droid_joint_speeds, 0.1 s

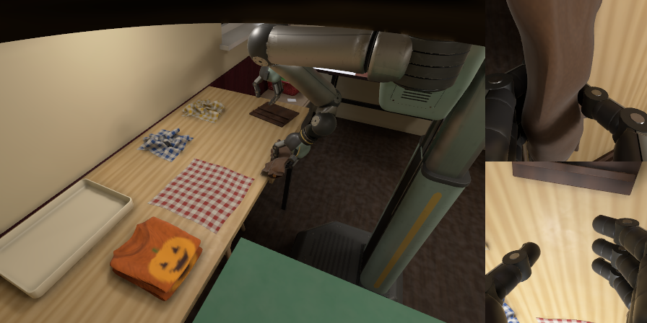R joints 107 31 -122 108 -62 -2 -13, 529 -165 922, 14 -1 -99, -99 3 -14, 48, tips 0 -34 145, 23 32 146, 0 32 147, -23 32 146. L joints 87 -7 -139 125 -78 -54 52, 377 73 806, 56 -2 -83, 83 0 56, 6, tips 0 13 144, 23 -10 146, 0 -11 146, -23 -10 146. Torso joints 762. Base. Camera 173 842 1446, 32 -70 -64, -91 -42 1

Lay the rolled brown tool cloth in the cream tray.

[0.00, 0.00, 0.00, 0.00, 0.00, 0.00, 0.00, 0.61, 0.000, 0.000, 0.000, 0.000, 0.000, 0.000, 0.000, 0.000, 0.000, 0.000, 0.000, 0.000, 0.10, 0.09, 0.06, 0.03, 0.09, 0.05, -0.17, 1.00, 0.000, 0.000, 0.000, 0.000, 0.000, 0.000, 0.000, 0.000, 0.000, 0.000, 0.000, 0.000, 0.000, 0.000, 0.000, 0.00]
